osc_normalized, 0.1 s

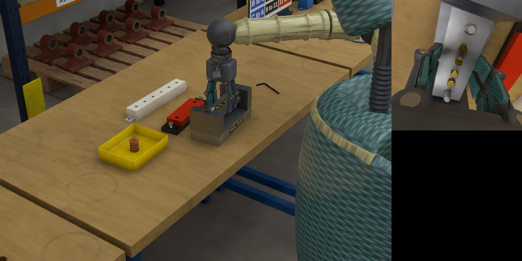R 708 -165 87, 0 0 -100, 95 32 0, 56. Base. Camera -605 1041 1051, 66 -55 -51, -65 -76 -3

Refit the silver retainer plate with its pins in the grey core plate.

[0.000, 0.000, 0.000, 0.000, 0.000, 0.000, -0.36, 0.000, 0.000, 0.000]
